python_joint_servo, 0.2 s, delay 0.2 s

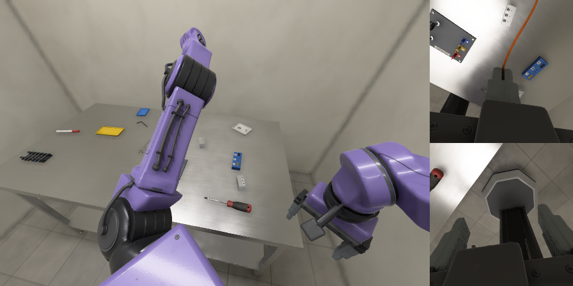R joints 153 7 56 108 129 76 -135, 358 23 268, 0 0 -100, 0 -100 0, 94. L joints 133 16 -61 53 69 -110 43, 470 620 327, -2 -3 -100, 91 -42 0, 2. Torso joints 731. Base. Camera 104 64 653, 48 57 -67, 77 -64 0
right.servo_j([2.668, 0.122, 0.986, 1.890, 2.260, 1.328, -2.364])
right.gripper.move(0.094)
left.servo_j([2.316, 0.284, -1.070, 0.927, 1.210, -1.921, 0.756])
left.gripper.move(0.002)
torso.move(0.731)
base.move(0.000, 0.000, 0.000)

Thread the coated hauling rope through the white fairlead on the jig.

right.servo_j([2.669, 0.119, 0.988, 1.888, 2.260, 1.328, -2.362])
left.servo_j([2.316, 0.286, -1.070, 0.925, 1.209, -1.920, 0.753])
left.gripper.move(0.000)
base.move(0.000, 0.000, 0.011)
